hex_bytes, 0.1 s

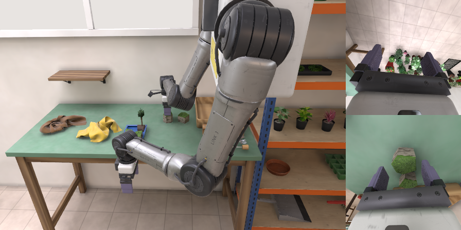R -42 635 1294, 0 100 0, 2 0 100, 79. L -175 656 726, 0 100 0, -7 0 -100, 94. Base. Camera 710, -1 46 89, 100 2 0

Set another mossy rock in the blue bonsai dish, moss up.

7FA80C834800800800283800800800800800800000800800800
